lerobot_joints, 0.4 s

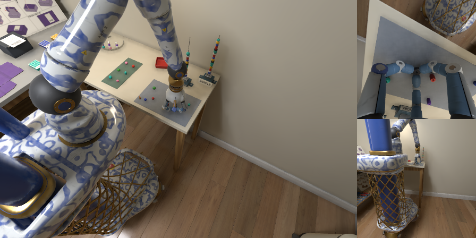R joints 21 43 -9 121 20 17 -133, 392 -185 794, 0 0 -100, 8 100 0, 14, tips 0 -15 132, 13 7 132, -14 8 132. Torso joints 561. Base. Camera -61 -405 1479, 50 21 -84, 47 -88 6
{"j1.pos": 21.5, "j2.pos": 42.9, "j3.pos": -8.8, "j4.pos": 121.3, "j5.pos": 20.2, "j6.pos": 17.2, "j7.pos": -132.5, "grip.pos": 10, "thumb_x.pos": 0.0, "thumb_y.pos": -14.8, "thumb_z.pos": 132.2, "index_x.pos": 13.1, "index_y.pos": 7.5, "index_z.pos": 132.2, "middle_x.pos": -13.5, "middle_y.pos": 7.5, "middle_z.pos": 132.4, "t1.pos": 561.4, "forward.pos": 0.0, "left.pos": 0.0, "turn_left.pos": 0.0}

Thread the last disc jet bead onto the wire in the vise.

{"j1.pos": 13.8, "j2.pos": 34.4, "j3.pos": -14.2, "j4.pos": 118.1, "j5.pos": 16.2, "j6.pos": 29.3, "j7.pos": -125.1, "grip.pos": 8, "thumb_x.pos": 0.0, "thumb_y.pos": -14.4, "thumb_z.pos": 131.5, "index_x.pos": 11.5, "index_y.pos": 6.8, "index_z.pos": 131.4, "middle_x.pos": -12.4, "middle_y.pos": 7.1, "middle_z.pos": 131.5, "t1.pos": 561.5, "forward.pos": -0.1, "left.pos": 0.0, "turn_left.pos": 0.0}
